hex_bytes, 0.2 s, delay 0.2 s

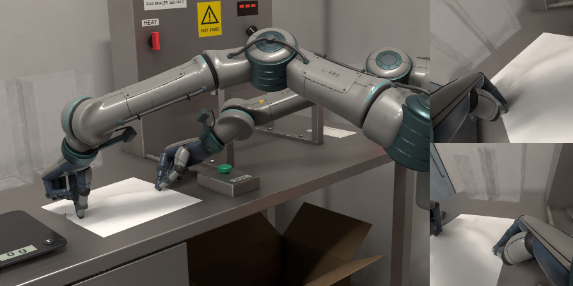R -137 417 1203, -47 73 -49, -70 2 71, 0, tips 20 42 122, 17 53 120, 6 33 76, -8 28 67, -16 30 58. L -285 411 1060, 2 100 -3, 69 -4 -72, 0, tips 15 -41 123, 19 -51 120, 6 -38 86, -8 -30 75, -18 -31 67. Camera 427, -1 26 96, 100 4 0

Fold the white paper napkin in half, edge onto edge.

8217FC7D9800800800DE87F36AE8137DF9418257FA80C81F7FA8058277EF8048517FD8047E5800800800E447F995C8237E36C88317FD7FB80D8047F88247F97FF816
